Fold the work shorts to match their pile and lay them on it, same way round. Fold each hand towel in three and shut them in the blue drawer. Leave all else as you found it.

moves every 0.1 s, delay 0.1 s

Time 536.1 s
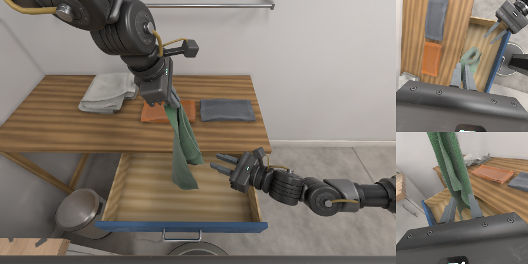C552 R512630322422531555558501581033e630602283 L485582338525593525501526403006e408505316 E500552

R483489478497514495500
R483491481497512496500
R485494485497509497500
R492497492
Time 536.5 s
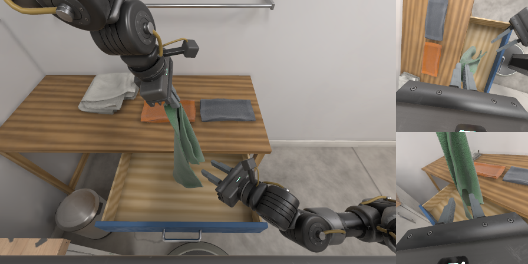C552 R505626314434538565570500571033e613625272 L485582338525593525501526403006e408506316 E500552

hold
hold
hold
hold
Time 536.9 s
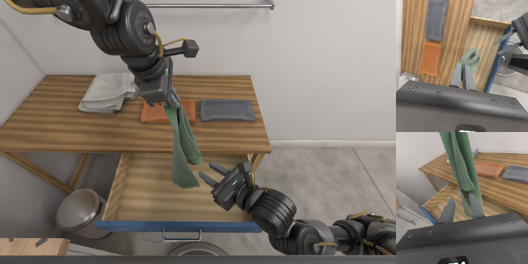C552 R505626313435538566571500570033e609629268 L485582338525593525501526403006e408505316 E500552

hold
hold
hold
R500500500
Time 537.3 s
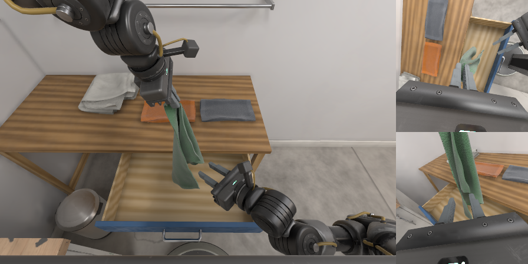C552 R505626313435538566571500570033e609629268 L485582338525593525501526403006e408506316 E500552

hold
hold
hold
hold
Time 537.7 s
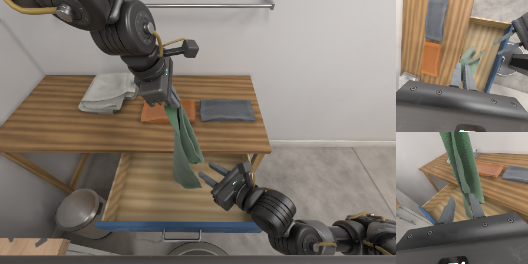C552 R505626313435538566571500570033e609629268 L485582338525593525501526403006e408506316 E500552

hold
hold
hold
hold
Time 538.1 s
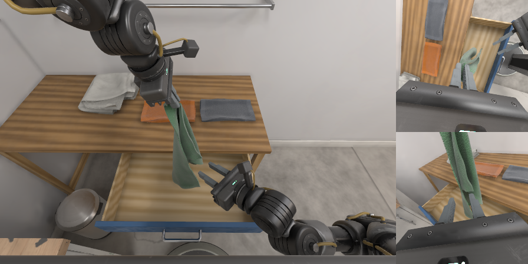C552 R505626313435538566571500570033e609629268 L485582338525593525501526403006e408506316 E500552

hold
hold
hold
hold
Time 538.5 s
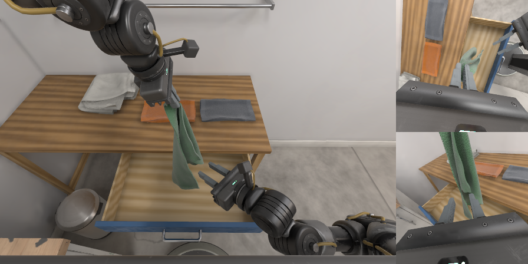C552 R505626313435538566571500570033e609629268 L485582338525593525501526403006e408506316 E500552

hold
hold
hold
hold
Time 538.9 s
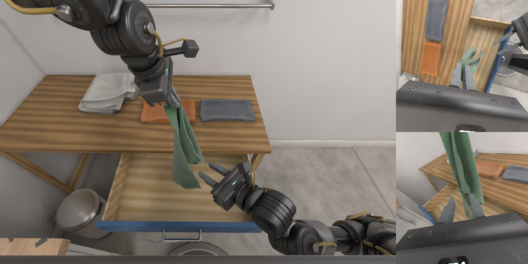C552 R505626313435538566571500570033e609629268 L485582338525593525501526403006e408506316 E500552

hold
hold
hold
hold
